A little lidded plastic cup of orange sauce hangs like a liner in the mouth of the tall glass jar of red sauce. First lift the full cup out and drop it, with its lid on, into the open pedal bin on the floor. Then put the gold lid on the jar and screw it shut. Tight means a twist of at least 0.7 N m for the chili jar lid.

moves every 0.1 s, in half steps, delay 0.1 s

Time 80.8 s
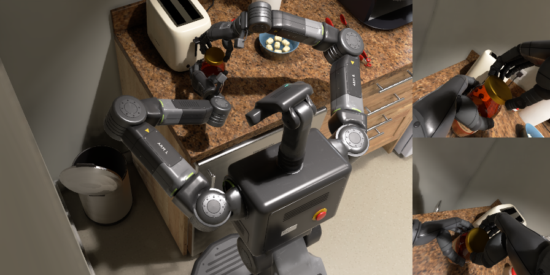C555 R520778529493600503409493540059t515511625i521585625m505585625r488577622l473579609e618762524 L519796529542529586590500456076t515497625i521406626m504406625r487406622l473409609e458756445

Lt500462494i500521500
hold
hold
hold
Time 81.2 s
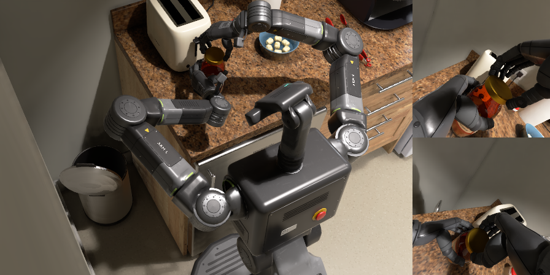C555 R520778529493600503409493540059t515511625i521585625m505585625r488577622l473579609e618762524 L519796529542529586590500456076t515497624i521406625m504406625r487406622l473409609e458756445

R497500501
R495500501
R493502500
R494502499500506500500
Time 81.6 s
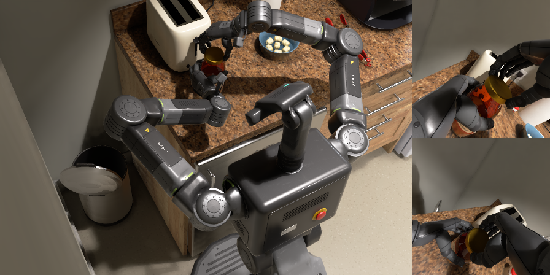C555 R519778529493600502409493540059t515510625i521584625m505584625r488577622l473579609e617762524 L519796530542529586590500456076t515496624i521406625m504405625r487406622l473409609e458756445

R496502500500516500500
R497500498498524499500
R498500499497528501500t505537492i498478497m500488498
R498500499499530502500
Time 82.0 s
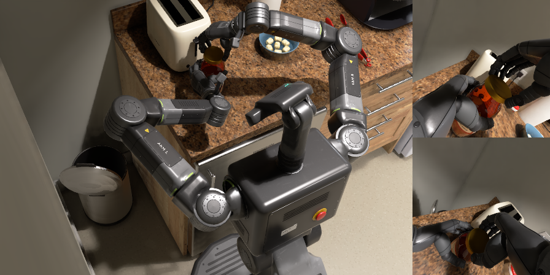C555 R519778529494600502414493550059t512510624i522583625m505584625r488578622l473579609e616760523 L519796530543529586590500455076t515496624i521405625m504405625r487406622l473409609e458756445

R498500499499530502500t507537492r500495499
R499498497500526500500
R499498497500520500500
R498498496500514500500r500501500
